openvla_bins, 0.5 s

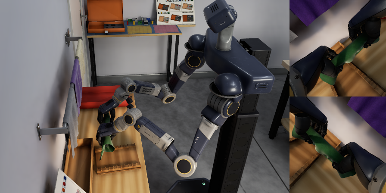R -203 146 1519, -10 91 40, -92 7 -39, 15, tips 18 30 124, 21 64 126, 4 56 127, -13 53 123, -28 54 109. L -189 210 1420, -13 75 65, 98 21 -5, 14, tips 18 -32 123, 21 -66 126, 3 -58 126, -13 -55 122, -28 -56 110. Base. Camera 1057, 1 -84 -54

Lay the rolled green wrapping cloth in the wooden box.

128 128 128 128 128 128 0 128 128 128 128 128 128 128 128 128 128 128 128 128 128 128 128 128 128 128 128 128 0 128 128 128 128 128 128 128 128 128 128 128 128 128 128 128 131 144 128
